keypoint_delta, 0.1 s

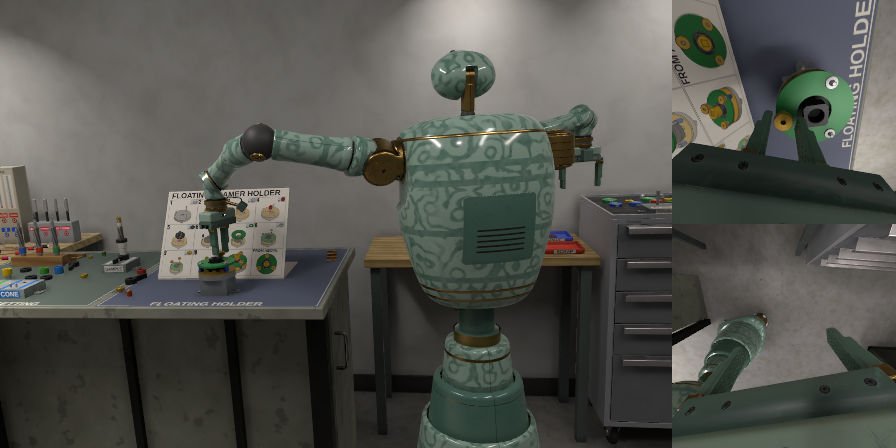R 783 287 1858, 0 100 0, 99 0 13, 110. L -368 395 1657, -1 100 -1, -50 -1 -86, 31. Base. Camera 511, -1 20 98, 100 6 0

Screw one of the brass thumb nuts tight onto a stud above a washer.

R500500500 L499500501525501492478501506 B500500500
